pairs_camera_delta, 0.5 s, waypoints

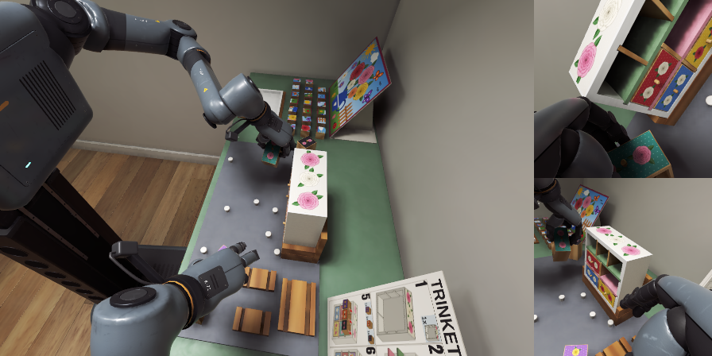R -93 162 485, -21 28 94, 89 -34 30, 96, tips 17 -11 122, 29 103 124, 6 106 125, -13 40 67. L 19 -86 760, -10 28 96, -95 -30 -1, 39, tips 17 -18 123, 26 -74 125, 6 -74 125, -14 -42 57. Base. Camera 719, 2 -64 -77

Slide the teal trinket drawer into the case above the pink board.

R: position x=+0 y=+0 z=+0 thumb thumb_x=+0 thumb_y=+0 thumb_z=+0 index index_x=+0 index_y=+2 index_z=-1 middle middle_x=+0 middle_y=+0 middle_z=+0 | L: position x=-28 y=+26 z=-23 rotation rx=+23.4 ry=+13.7 rz=+20.9 grip=-14 thumb thumb_x=+2 thumb_y=-21 thumb_z=-5 index index_x=-1 index_y=+12 index_z=-2 middle middle_x=+0 middle_y=+12 middle_z=-3 ring ring_x=+0 ring_y=+1 ring_z=+0 | base forward=+0 left=+0 turn_left=+0.0
